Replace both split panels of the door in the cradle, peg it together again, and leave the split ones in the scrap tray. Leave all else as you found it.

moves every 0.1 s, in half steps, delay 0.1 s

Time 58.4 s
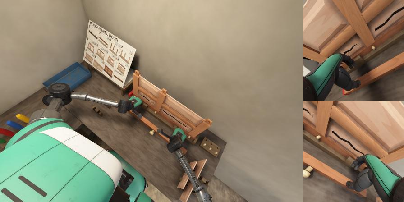C560 R561710308500600502560499580045t515517625i523577625m506576625r491540564l479540558e577651207 L501710354501600504442504419046t514483625i523422625m506423625r490459564l479461558e401660344

R489390506 L508390494496502500500r500500502e517458516
R489392501l500499501 L508392489492504502500t500499500i500502500m500501500
R492396502498498501500 L507396492490504503500
R496400514497498499500 L511398499490504503500
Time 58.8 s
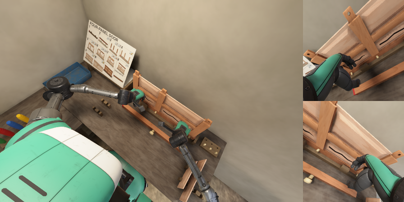C560 R559687309501600503560497580041t515519624i523574625m506574625r490540566l479539559e578644209 L502687353500600501441501419041t515481624i524425625m506425625r490460566l479461559e404651348

R505404536497498499500 L521400514494504501500
R517410557e499468566 L531402533496502500500
R524420575498500501500 L542414554499500498500
R529432584498500501500 L547430568
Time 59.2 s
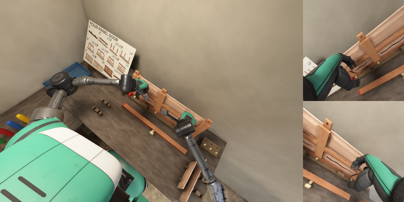C560 R560667316501600501559499580041t515519624i523574625m506574625r490540566l479539560e579639218 L507666356499600496439497421040t515481624i524426625m506426625r490460566l479461559e412644350

R530448586 L548450574505498497500
R527462581500500500500 L546468573507496496500
R519494553 L531500549
R510520527 L514524522
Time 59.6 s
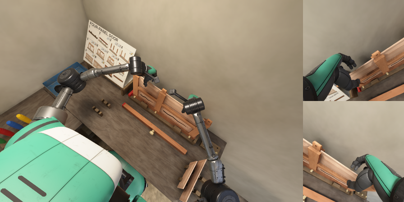C560 R566655333500600499559501581041t515519624i523574625m506574625r490540566l479539560e576634236 L517655371500600498440499420040t515481624i524426625m506426625r490460566l479461559e423638350

R504522507 L503524505
R500508500
L499500498502500499500
hold
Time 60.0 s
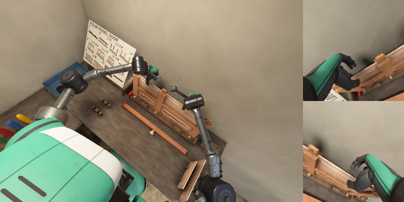C560 R567658337500600500559500581041t515519624i523574625m506574625r490540566l479539560e575635238 L519658373501600499440500420040t515481624i524426625m506426625r490460566l479461559e424640350

R500502500t500502500i500497500m500497500 Lt500497500i500503500m500503500
R502508499500502500500t500508500i500495500m500495500 L499508503t500495500i500505500m500505500
R502516499t500510500i500495500m500495500 L496518502t500495500i500505500m500505500e489504501
R502528499t500504500i500495500m500495500e502506495 L496530502502500499500t500495500i500505500m500505500e488506502
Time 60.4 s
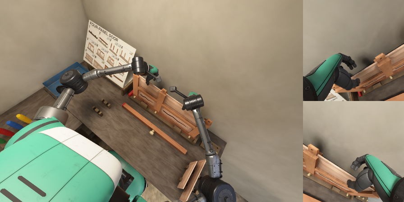C560 R567658337500600500560500580036t515521624i523572625m506571625r490540566l479539560e575635238 L519659374501600500440500420035t515478625i524429625m506428625r490460566l479461559e423640350

R500538500t500503500i500495500m500495500e502510492 L498536501t500496500i500505500m500505500
R500540500i500498500m500498500e502510495 L500540500t500495500i500504500m500504500
R499540498t501513497i500494498m500495498r500501498l500501498e502512495 L502540499t500493498i499504499m500504499r500500499
R501530497t501500500i500499500m500499500r500501500l500500499e501510497 L500532500t500498500i500501500m500501500r499500500
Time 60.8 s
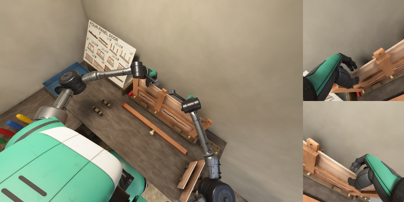C560 R567666337500600500560500580024t515527624i523566625m506566625r490540566l479539560e575637236 L518666374502600500440501420024t515473625i524435625m506434625r490460566l479461559e421642350

R502520499t501508498i500495499m500495498r500500499l500500499e499510498 L500520500t500495499i500503499m500503499r500500499
R500510500t501513495i499492498m500492497r500500497l501500497 L500508500t501489497i499506499m500506498r500500497l500500497
Rt501516495i499491498m500491497 Lt500502500i500499500m500499500r500500501l501500500
Rt499494502i500504501m500504502r500500502l500500502 Lm500497501l500500501
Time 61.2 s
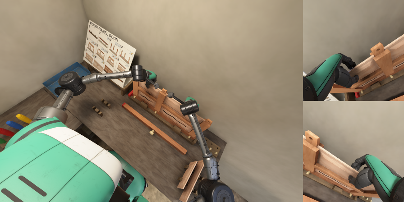C560 R567670337500600500560500580011t516535623i523560624m506561623r490540564l479539558e575639235 L518670374502600500440501420013t515467623i523439624m506438624r490460565l479461559e420644350

Rt499492503i501505502m500505503r500500503l500500502 L500502500t500506502
Rt499491502i501506501m500506502 Lt500503501
Rt500497501i500502501m500502501r500500502l500500501 Lt500500501
Rm500500499r500500502 Lt501492500i497506500m498507500r500500502
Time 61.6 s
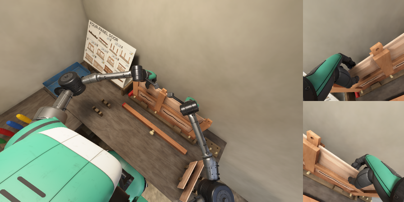C560 R567670337500600500560500580022t515528625i524565626m506565626r490540565l479539559e575639235 L518670374502600501440502420021t515472625i524436625m506436625r490460565l478461559e420644350

R500502500498500501500t500502500i500499500r500500503 Lt503479495i498510498m498511496
Lt503477494i498510497m498511495
Lt504475490i499512495m499512494
Lt504472488i499512495m500512494
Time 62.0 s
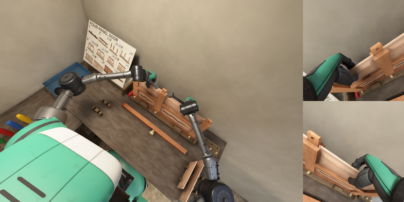C560 R567670336500600499560500580021t515529625i524565626m506565625r490540566l478539560e575639236 L518670374501600501440502420009t516464624i522440625m504440625r490460566l478461560e420644350

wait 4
Rr500500501
hold
hold
Rt503520496i497491498m498490496
Rt504522494i497489496m498489496
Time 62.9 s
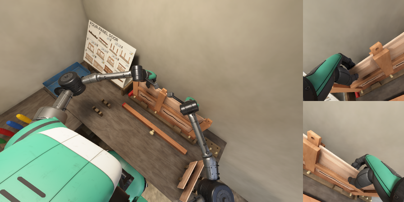C560 R567670336500600499560500580020t515530625i524564626m506564625r490540566l478539560e575639236 L518670374501600501440501420008t516464624i522440625m503440624r490460566l478461560e420644350

Rt504521494i498488496m498490496
Rt504526489i499488495m499489495
Rm500488494
hold
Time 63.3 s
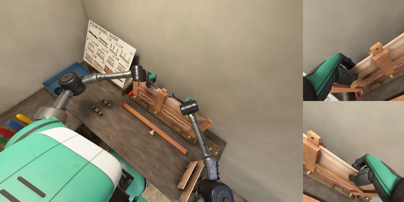C560 R567670336500600499560500580009t516537624i522561625m502561624r490540566l478539560e575639236 L518670374501600501440501420008t516464624i522440625m503440624r490460566l478461560e420644350

hold
R503504501
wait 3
R502492499 L500492500
R502478499 L500476500
R501454502 L503454501
R498436501 L500438500
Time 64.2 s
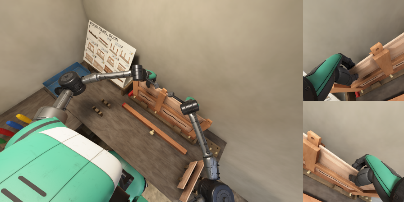C560 R567669337500600499560501580009t516537624i522561625m502561623r490540567l478539560e575639236 L518669374501600500440501420008t516463624i522440625m503440624r490460566l478461560e420644350

R497422499 L496426497
R499416498 L496418497
R499414498 L499416498
R500418500e493460513 L499416498
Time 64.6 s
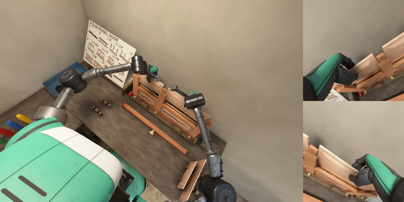C560 R567654337500600499560501580009t516537624i522561625m502561623r490540567l478539560e574633239 L518655374501600501440501420008t516463624i522440625m503440624r490460567l478461560e423638350

R498420501 L499420498
R498424501 L498426496
R499442498 L497442499
R499460498 L499460498i499511496
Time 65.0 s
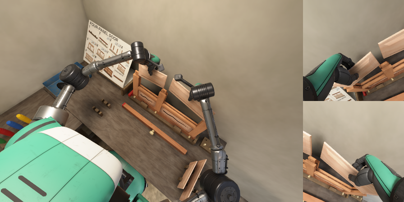C560 R567638337500600499560501580008t518538624i522562625m502559623r490540567l478539560e573625242 L518638374501600500440501420008t518463624i522439625m503441624r490460567l478461560e427630350

R500478500t501525489 L500480500
L500492500i499512496
Lt501475489
L499498498
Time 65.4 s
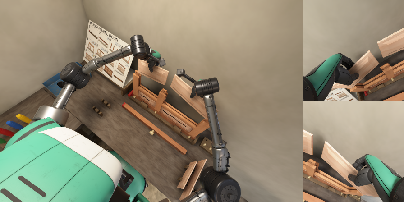C560 R567632337500600499560501580008t518538624i522562625m502559623r490540567l478539560e572623244 L518633374501600500440501420008t518462624i522438625m503441624r490460567l478461560e429628350

hold
hold
hold
L497498499
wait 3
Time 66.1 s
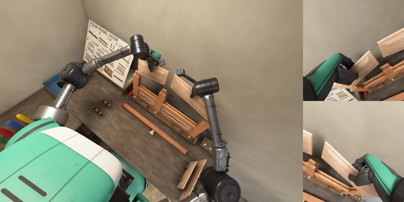C560 R567632337500600499560501580008t518538624i522562625m502559623r490540567l478539560e572623243 L518633374501600500440501420008t518462624i522438625m503441624r490460567l478461560e429628350

R487498484 L489498483
R477496465 L474498468e475500504
R479496443500496500500 L454496465501506502500e455504506
R492498430499488498500 L439496474501514502500e442510506
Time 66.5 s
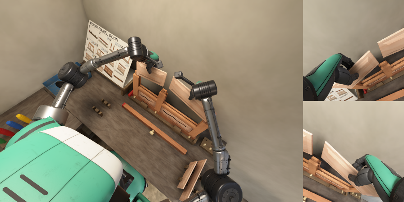C560 R565632333500600499560500580008t518538624i522562625m502559623r490540567l478539560e573623241 L514633370501600501440501420008t518462624i522438625m503441624r490460567l478461560e426628350

R526504421498476496500e527514418 L430498505501524502500e425516504
R559512419495466496500e525520403 L425506538501534502500
R576514421494462497500 L426508553503538501500
R577520423494460497500 L427512550503540501500
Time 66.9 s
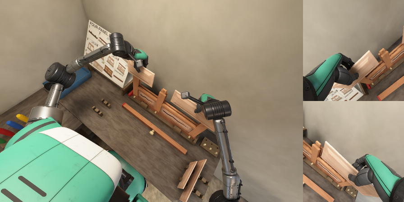C560 R572634316503600498544501590008t518538624i522562625m502559623r490540567l478539560e578627225 L500633373501600502426502433008t518462624i522438625m503441624r490460567l478461560e412631351

R570522422495460498500 L428514543502540499500
R563524423496460497500 L429516538502538499500
R558526426496460497500 L433520527503538501500
R553530429496462500500 L437526518501540502500
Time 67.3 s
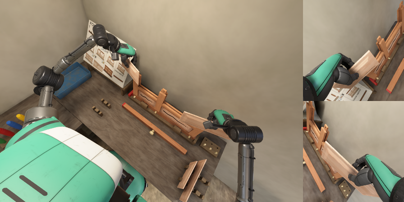C560 R587640300506600495516504599008t518538624i522562625m502559623r490540567l478539560e579632207 L485637382502600504410503457008t518462624i522438625m503441624r490460567l478461560e397635348

R548536432496462500500 L444536505501540502500
R542540435496460500500 L450544490500540500500
R537544433496460500500 L455552474498538501500
R530548432496460502500 L457560462498538501500
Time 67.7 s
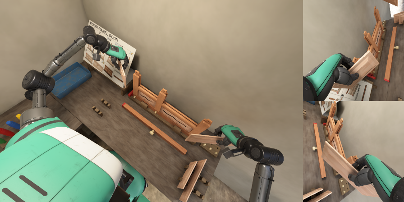C560 R596648286507600494487507599008t518538624i522562625m502559623r490540567l478539560e577634194 L474645382502600504401503485008t518462624i522438625m503441624r490460567l478461560e386639344

R526554430496460502500 L457568457498540501500
R523558429496460502500 L455570458500540500500
R521562428499460503500 L453572464500538500500
R518564427499460503500 L453572466500538500500
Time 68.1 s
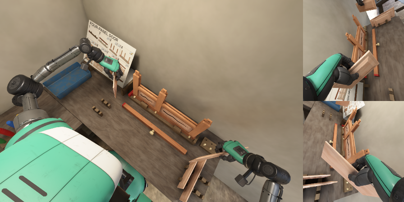C560 R602660271506600494459508591008t518538624i522562625m502559623r490540567l478539560e574634185 L464660373503600503401503513008t518462624i522438625m503441624r490460567l478461560e375640337

R515566426499460503500 L450572470498540501500
R515568426499460503500 L450572470498540501500
R515570426501460502500 L449574473500540500500
R513572425501460502500 L447576474500540500500
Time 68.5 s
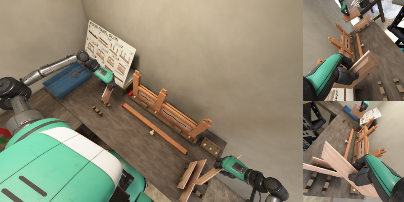C560 R605675256505600496434506575008t518538624i522562625m502559623r490540567l478539560e571633178 L454675366503600501409503540008t518462624i522438625m503441624r490460567l478461560e366637331

R512574424501460502500 L447574474500538500500
R510576425499462503500 L448574475500538500500
R507578433499466503500 L455578479500534500500
R507578444501472502500 L462578484500528500500
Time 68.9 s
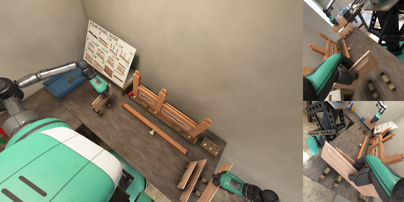C560 R607691240503600499416503554008t518538624i522562625m502559623r490540567l478539560e569633175 L443691361504600501423503564008t518462624i522438625m503441624r490460567l478461560e362634327

R504566469500482500500 L476566490500518500500
R501546488 L491546496
R499522498 L497524499
R499506498
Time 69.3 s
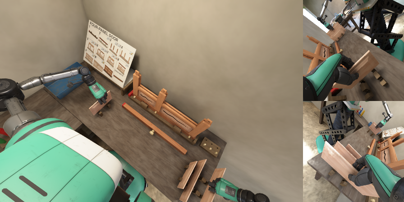C560 R608703235503600499411503545008t518538624i522562625m502559623r490540567l478539560e569635175 L439704359505600500431503572008t518462624i522438625m503441624r490460567l478461560e362636327

R500498500500500500500
hold
R500498500
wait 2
L500498500
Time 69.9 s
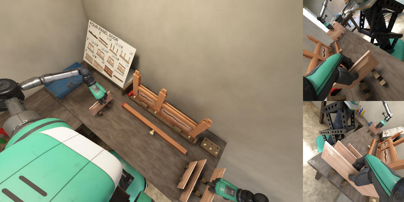C560 R608704234503600499411503545008t518538624i522562625m502559623r490540567l478539560e569635176 L439704359504600500430503572008t518462624i522438625m503441624r490460567l478461560e362636327

L501498502
hold
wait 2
R496502500500498500500 L499504498499502498500
R493506499498498501500 L499508498497502499500
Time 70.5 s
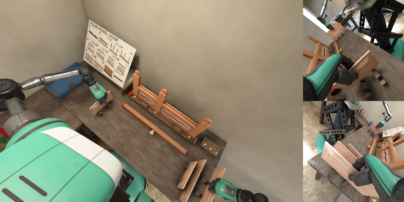C560 R608704234503600499411503545008t518538624i522562625m502559623r490540567l478539560e569635176 L439704359504600500431503572008t518462624i522438625m503441624r490460567l478461560e363637327

R493508499 L499508498
R496504500499498503500 L498506501
R498502501 L498514501
R500502500 L500524500
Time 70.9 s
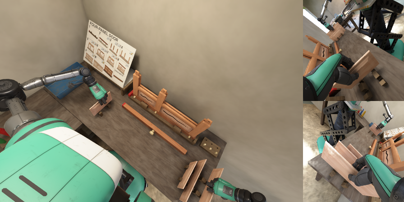C560 R607706234501600499410502543008t518538624i522562625m502559623r490540567l478539560e569635176 L439706359505600499431504572008t518462624i522438625m503441624r490460567l478461560e363638328

R499512498 L500534500
R499522498 L499538498
R500532500 L499534498
R499538498 L500524500
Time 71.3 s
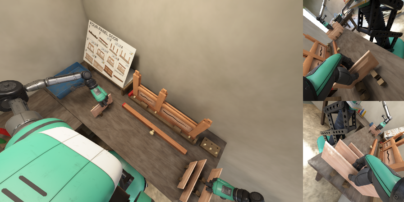C560 R607709234501600499410502543008t518538624i522562625m502559623r490540567l478539560e570636177 L439714359505600499431504572008t518462624i522438625m503441624r490460567l478461560e364640328

R499534498 L500518500
R499524498 L499514498
R498516501 L499508498
R498514501
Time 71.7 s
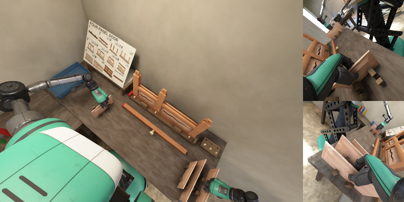C560 R607716234501600499410502543008t518538624i522562625m502559623r490540567l478539560e571639178 L439717359505600499431504572008t518462624i522438625m503441624r490460567l478461560e365642329

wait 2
R500502500t501519492i499492497m501492496 Lt501481492i499510497m501509496
Rt500507498i500497499m500497499 Lt500493498i500503499m500503499
R500500500t500499500i500501500m500501500 L500502500t500501500i500499500m500499500
R500496500t500499500i500501500m500501500 L500498500t500501500i500499500m500499500
R500480500t500498500i500502500m500502500 L497482499t500502500i500498500m500498500
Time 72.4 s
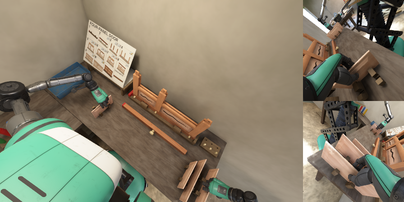C560 R606717234501600499410502543011t518536624i522563625m502560623r490540567l478539560e571639179 L439717359505600499431504572011t518464624i522437625m503440625r490460567l478461560e365642329

R498458501t500498500i500502500m500502500 L498460501t500502500i500498500m500498500
R489432508499502498500t499493499i500505500m500506500 L506436503500496500500t499507500i500494500m500494500
R473418517497506499500t498486500i501511501m501513502r500500499 L519424506499488503500t498514500i501489500m501488500r500500499
R452422537496512500500t498482500i501515501m502517502 L540434511498476505500t498518500i501485500m502484501
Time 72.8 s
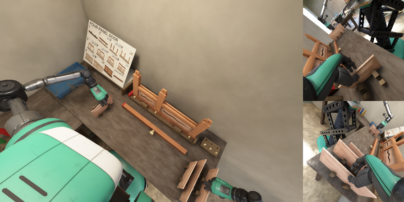C560 R605707235502600498410503544020t517531624i522568625m502565623r490540567l478539560e570636176 L440708360504600499429504571020t518469625i522432625m503435625r490460567l478461560e364639328

R434434555493518499500i502510500m503512501 L558452515497466506500t498513500i501490500m503489501
R428442570494522501500t499493500i501504500m503505501 L568462518498462508500i501496500e522516520
R432442577496526500500i501499500 L571462519499460507500i501501500
R439444582498528501500 L572460516499460507500
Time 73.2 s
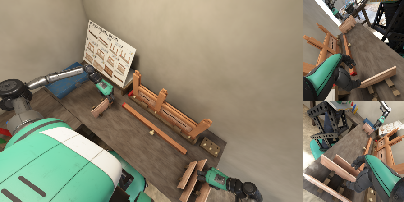C560 R592693247502600493417506556048t516516624i523579626m505579625r490540566l478539560e567631172 L452698363499600498414500552048t516484625i523420625m506422626r490460566l478461560e366641330

R444446586501528502500m501500500 L569462511498460505500m501500500
R451450592501530502500 L569460511500460504500
R457456593503534501500 L568460509498460505500
R465466591503538501500 L569460506497460504500
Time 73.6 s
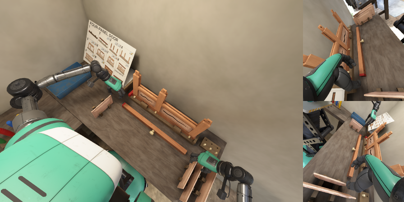C560 R581682265501600492431507572048t515515624i524578626m506579626r490540566l478539560e569633176 L467689365495600497403496525048t515484625i524422625m506422626r490460566l478461560e373644335

R473476587503540501500e520514537 L569460502499460503500
R480482581503540501500e518508538 L568458491499460498500
R481486576504540500500 L565456477499462494500
R482492573504540500500 L551462455500468487500
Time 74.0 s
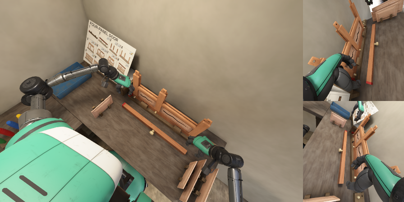C560 R575677284499600493454506589048t515515624i524578626m506579626r490540566l478539560e573637184 L481681365496600494400496497048t515484625i524422625m507422626r490460566l478461560e381647340

R486494571504540498500 L540472443502472483500
R486498568502540499500 L541486462503468485500
R488500567502540499500 L550494492502464492500
R490502566502540499500 L556500516501462497500
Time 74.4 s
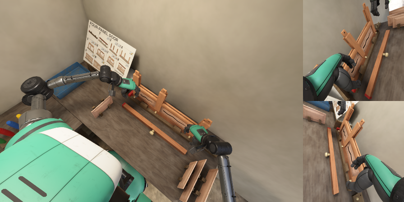C560 R572676298498600495482505598048t515515624i524578626m506579626r490540566l478539560e577639193 L491676356507600496404506474048t515484625i524422625m507422626r490460566l478461560e382647341

R493502567504540498500 L558504528501460502500
R494504565504540498500 L555506532502460504500
R493502563501540497500 L555504534502460504500
R492502561501540497500 L554504537500460504500
